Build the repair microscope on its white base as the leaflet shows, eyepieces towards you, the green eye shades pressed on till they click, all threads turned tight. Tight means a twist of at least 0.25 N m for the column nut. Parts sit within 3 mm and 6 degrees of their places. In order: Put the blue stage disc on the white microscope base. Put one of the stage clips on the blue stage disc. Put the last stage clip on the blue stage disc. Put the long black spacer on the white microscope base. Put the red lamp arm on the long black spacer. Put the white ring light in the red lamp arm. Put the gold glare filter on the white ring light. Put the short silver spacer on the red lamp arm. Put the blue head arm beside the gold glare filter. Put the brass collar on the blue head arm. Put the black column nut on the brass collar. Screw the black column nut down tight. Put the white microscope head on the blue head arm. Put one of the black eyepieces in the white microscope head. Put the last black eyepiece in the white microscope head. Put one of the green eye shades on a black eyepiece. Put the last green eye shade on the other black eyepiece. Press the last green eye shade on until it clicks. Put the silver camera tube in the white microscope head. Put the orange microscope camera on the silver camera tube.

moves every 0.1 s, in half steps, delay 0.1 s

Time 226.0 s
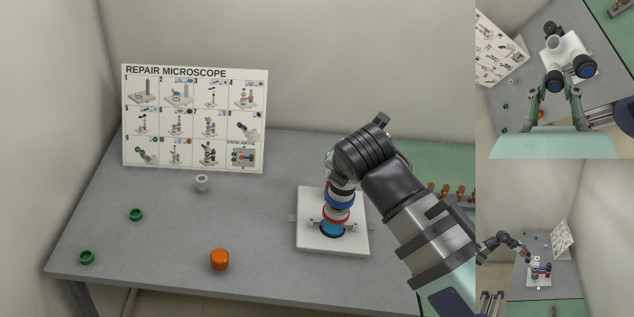C542 R553650412508576564581532452030e561614356

hold
hold
hold
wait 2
R499482484
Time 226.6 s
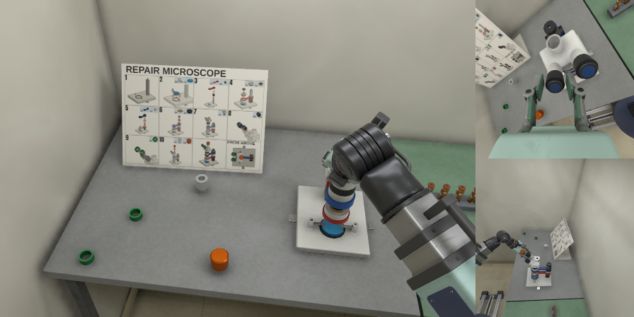C542 R553650413508576564581532452040e561614356

R498464469
R494450456497500500500
R487452457496500501500
R465472469493500501500
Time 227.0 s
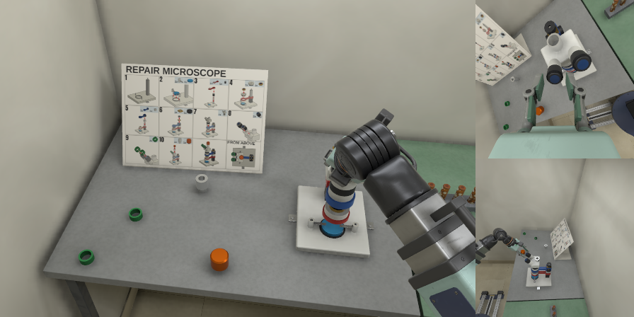C542 R552645408508577564581532452040e561611353

R438494482491500503500
R405514493487498504500
R383528499484498504500
R368534504480498505500
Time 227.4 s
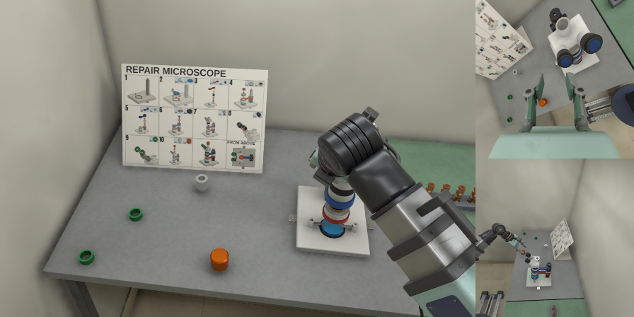C542 R542643405506580560581531450040e554607352

R364540505477500505500
R364542508476500506500
R365546509476500506500
R368548512476498506500
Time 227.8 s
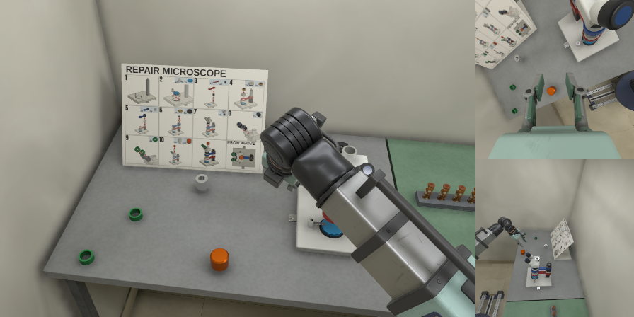C542 R520650406504587549580526447040e536608359

R369550517474498508500
R372554522474498508500
R373558527472498508500
R376562532472498508500
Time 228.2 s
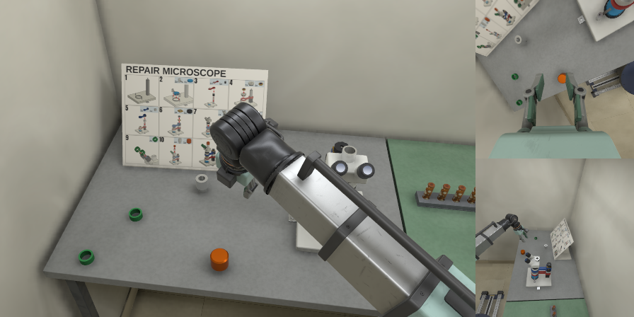C542 R498658408500593537580522444040e517611369

R380564537472500508500
R384566541472500508500
R387568547473500506500
R390572550473498506500
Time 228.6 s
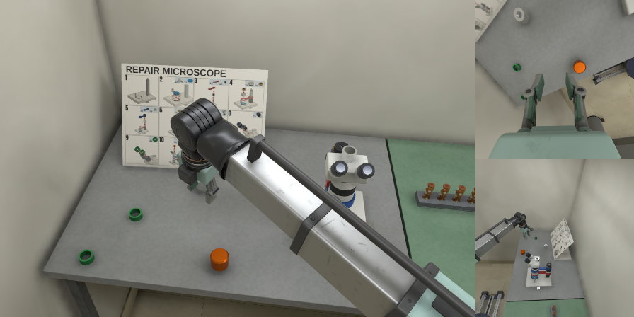C542 R476670415496598519579514441040e496619387

R394574554474498508500
R397576557474498508500
R398576558476500506500
R400578560476500506500
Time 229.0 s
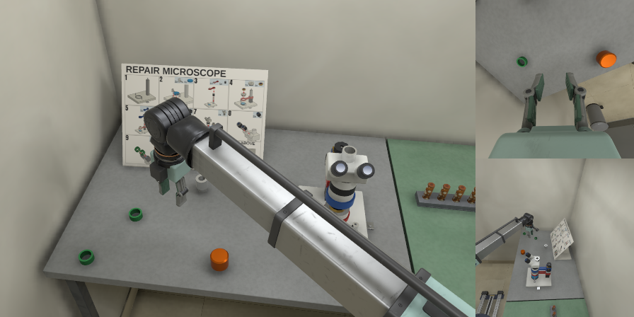C542 R461681423493600506579509440040e484626400

R401580558477500505500
R404580558479500507500
R407580556480500505500
R417574549483500505500
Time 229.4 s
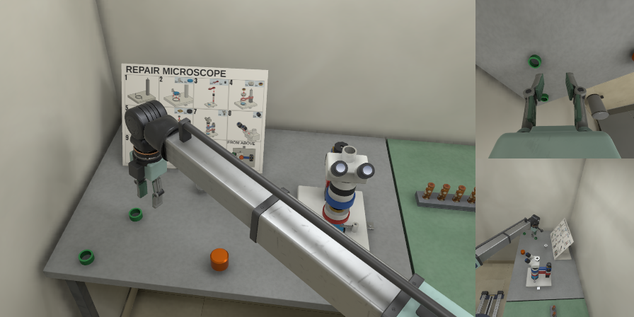C542 R445694433490599493579504439040e470637417

R433570539487498504500
R457562524491498503500
R478554512494500503500
R493536504496500501500
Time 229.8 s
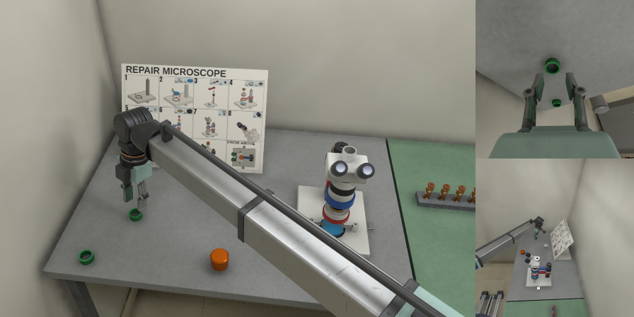C542 R434706439489598486580500439040e459648429

R499518501
hold
hold
hold
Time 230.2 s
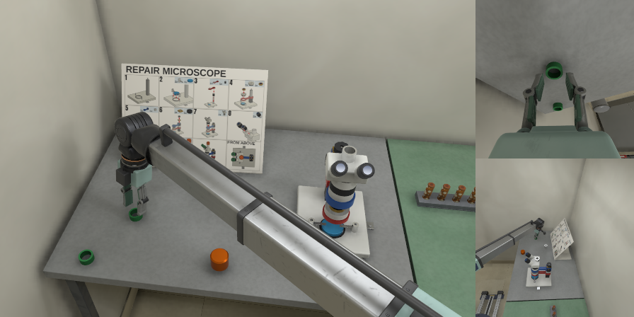C542 R434709439488598484579500439040e458653431

R500502500500500500513
hold
R500504500
R500506500
R500516500
R497526500
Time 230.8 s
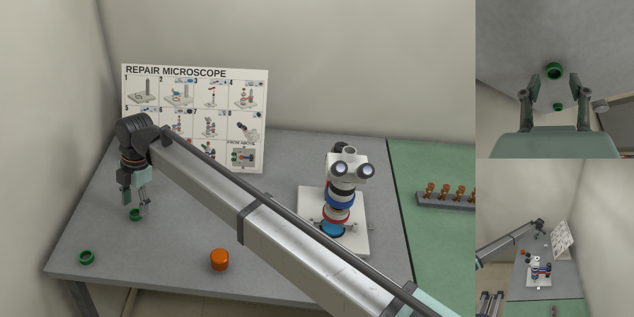C542 R434710439488598484579500439053e458654431

R497534500
R497534500
R500524500
hold
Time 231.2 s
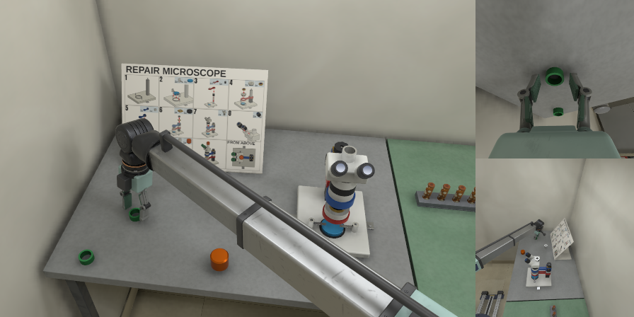C542 R433714439488598484579500439053e458657431

hold
R500500500
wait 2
R500500500500500500460
R500500500500500500460
R500500500500500500460
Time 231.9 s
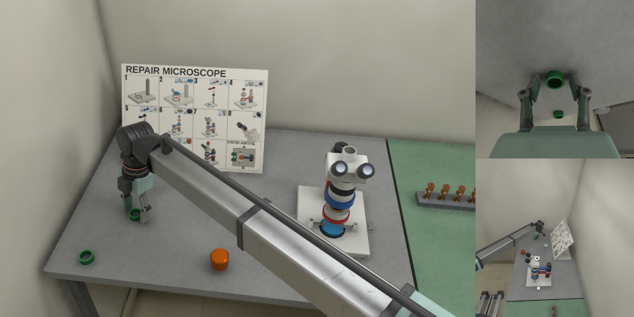C542 R433716439488598484579500439053e458659431

R500500500500500500460
R500500500500500500466
hold
hold
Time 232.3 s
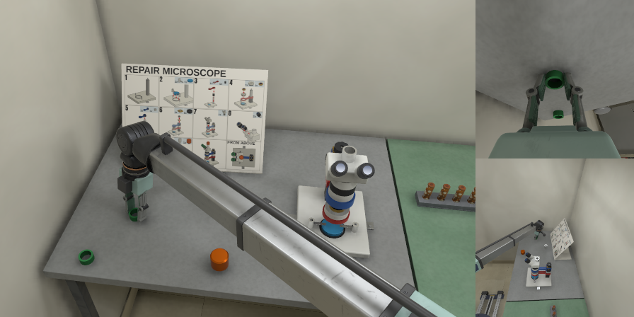C542 R433716439488598484579500439033e458659431

hold
R500476500
R501452499503500500500
R513432493
R529428484506500500500
R552426470508500500500
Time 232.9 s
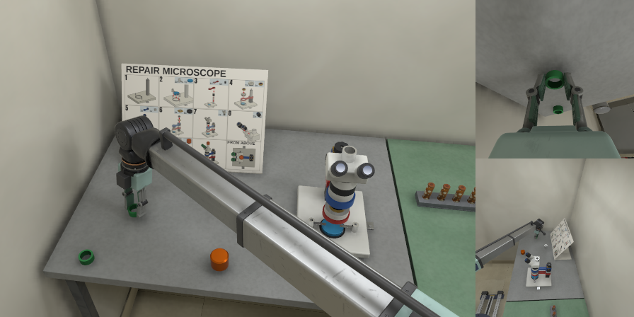C542 R434710439488598485579501439033e458653430

R573422458513500499500
R590416450514500498500
R598418446514500498500
R599418444514500498500
